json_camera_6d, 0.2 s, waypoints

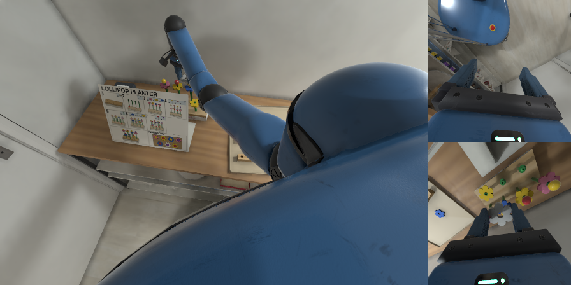R -140 -309 805, 1 49 87, -86 -44 26, 49. L -237 462 600, 0 50 87, -82 50 -29, 94. Base. Camera 794, 0 -50 -87
{"right": {"position": [-0.140, -0.309, 0.805], "rotation": [-0.515, 0.747, -0.420, -0.857, -0.445, 0.261], "gripper": 0.049}, "left": {"position": [-0.237, 0.462, 0.600], "rotation": [0.575, 0.709, -0.408, -0.818, 0.499, -0.286], "gripper": 0.094}, "base": [0.000, 0.000, 0.000]}

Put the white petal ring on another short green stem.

{"right": {"position": [-0.176, -0.272, 0.816], "rotation": [-0.603, 0.655, -0.455, -0.797, -0.524, 0.301], "gripper": 0.040}, "left": {"position": [-0.237, 0.463, 0.599], "rotation": [0.578, 0.711, -0.401, -0.816, 0.501, -0.289], "gripper": 0.094}, "base": [0.000, 0.000, 0.000]}
